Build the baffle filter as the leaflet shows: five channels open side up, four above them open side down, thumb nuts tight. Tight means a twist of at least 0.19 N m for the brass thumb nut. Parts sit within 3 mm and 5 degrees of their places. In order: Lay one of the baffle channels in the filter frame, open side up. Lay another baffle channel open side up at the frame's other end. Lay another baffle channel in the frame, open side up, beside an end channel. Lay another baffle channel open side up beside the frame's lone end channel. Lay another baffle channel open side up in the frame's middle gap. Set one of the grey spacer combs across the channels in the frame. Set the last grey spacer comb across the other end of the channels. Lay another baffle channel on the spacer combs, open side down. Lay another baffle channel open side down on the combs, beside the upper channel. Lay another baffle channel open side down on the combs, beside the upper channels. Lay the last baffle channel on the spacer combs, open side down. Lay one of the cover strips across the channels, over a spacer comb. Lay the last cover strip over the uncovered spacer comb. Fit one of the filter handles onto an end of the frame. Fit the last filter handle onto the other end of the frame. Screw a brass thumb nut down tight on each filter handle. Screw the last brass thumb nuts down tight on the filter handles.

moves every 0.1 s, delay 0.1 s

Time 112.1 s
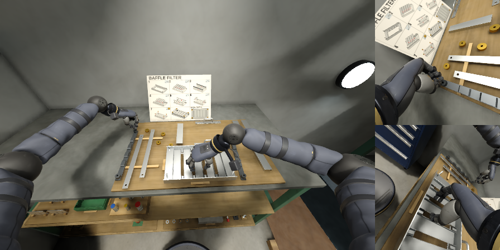C541 R514623324500600505400500498039t515520624i524573626m506573625r490541561l479539556e611577294 L424620387500600500432500427000t515455622i524447625m505447626r490458560l478460554e390573294

Rr500500502l500500502 Lt499500500
Rr500500502 Lt500504501i501494502m499501499
Lt499519504i500478504m499511484r500500501l501500501
Rl500500502 Lt497540504i496462502m499513465r500501503l501500502
Rr500500501 Lt497548501i492456497m499507457r500501505l501501503
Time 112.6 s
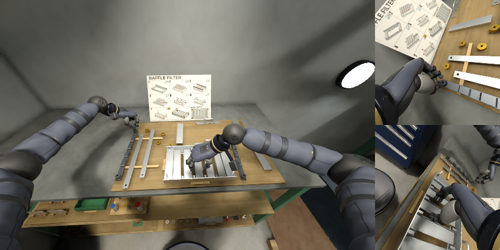C541 R514623324500600505400500498038t515521624i524573626m506573625r490540565l478540558e611577294 L424620387500600500432500427013t514471626i524428629m505458609r490459561l479460555e390573294

Lt500539497i492469495m500498467r500501505
Rl501500500 Lt502522497i494483496m502496484r500501503l500501503
Lt502511497i497493498m501499494r500500502
Lt501505499m501500497
Lt501502500m501500498
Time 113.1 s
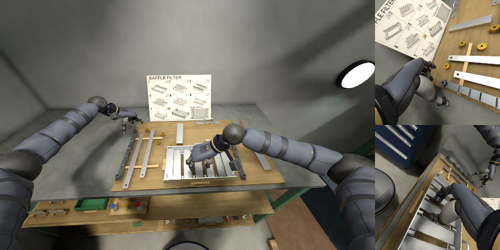C541 R514623324500600505400500498038t515521624i524573626m506573625r490540566l479540559e611577294 L424620387500600500432500427070t514511623i515395624m505457576r490460566l479461559e390573294

Lt501501500
Rt500497501i500504501m500496499
Rt500488502i498514502m499484489
Rt500477501i494525500m499473471
Rt500475499i493524498m499476460
